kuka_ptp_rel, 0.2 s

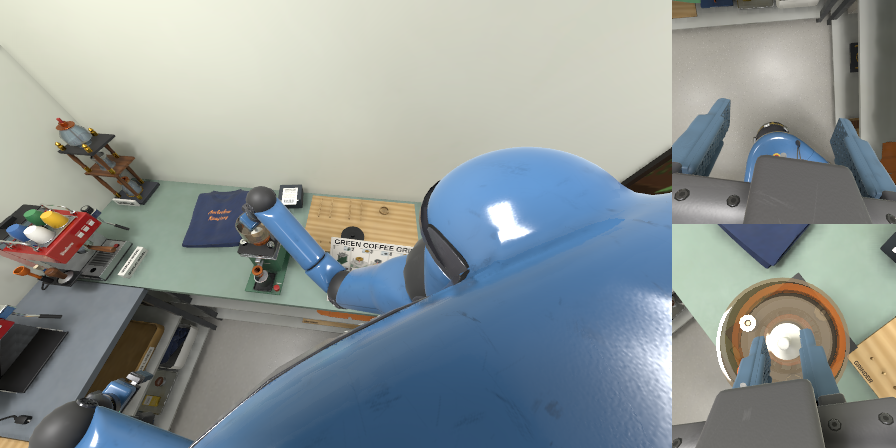R joints -12 19 105 3 -93 -5, 614 -95 1111, 48 14 -87, 30 -96 0, 30. L joints 30 -11 129 0 -98 0, 376 386 1038, 29 18 -94, 50 -86 -1, 94. Torso joints 831. Base. Head -38 55. Camera 87 -44 1746, 45 -35 -82, -62 -79 0

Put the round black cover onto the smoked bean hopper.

R: PTP_REL {A1 1.24, A2 2.23, A3 1.74, A4 1.37, A5 -7.10, A6 -7.07}
